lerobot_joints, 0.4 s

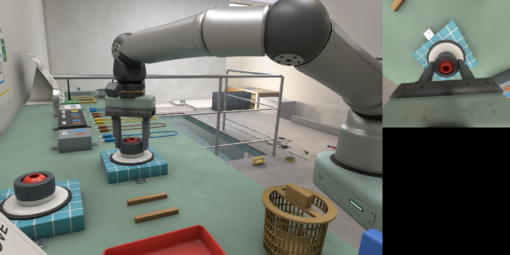R joints 145 -69 100 85 68 82 55, 627 -56 66, 0 0 -100, 98 -19 0, 58. Torso joints 442. Camera 540 592 283, -9 -96 -26, -100 8 3
{"j1.pos": 144.5, "j2.pos": -69.0, "j3.pos": 100.2, "j4.pos": 84.7, "j5.pos": 67.9, "j6.pos": 82.5, "j7.pos": 55.2, "grip.pos": 53, "t1.pos": 442.0}

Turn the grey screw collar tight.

{"j1.pos": 144.2, "j2.pos": -71.0, "j3.pos": 97.7, "j4.pos": 84.7, "j5.pos": 70.3, "j6.pos": 84.5, "j7.pos": 100.7, "grip.pos": 46, "t1.pos": 441.5}
